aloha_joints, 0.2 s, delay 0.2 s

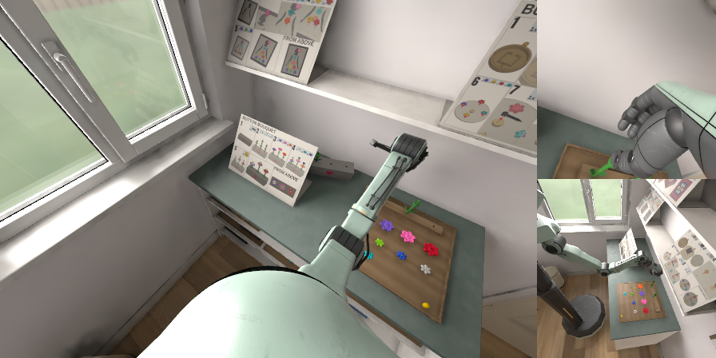R joints 41 42 82 -8 -81 9, 639 -510 1034, 8 -10 -99, 60 -79 13, 32, tips 19 30 149, 31 82 150, 8 82 150, -13 48 80. Torso joints 642. Base. Camera 107 -1 1618, 64 0 -77, 0 -100 0
[0.724, 0.740, 1.437, -0.142, -1.415, 0.166, 0.28, 0.019, 0.030, 0.149, 0.031, 0.082, 0.150, 0.008, 0.082, 0.150, -0.013, 0.048, 0.080, 0.642, 0.000, 0.000, 0.000]

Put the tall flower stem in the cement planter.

[0.764, 0.702, 1.403, -0.128, -1.331, 0.147, 0.28, 0.019, 0.030, 0.149, 0.031, 0.082, 0.150, 0.008, 0.082, 0.150, -0.013, 0.048, 0.080, 0.642, 0.000, 0.000, 0.000]
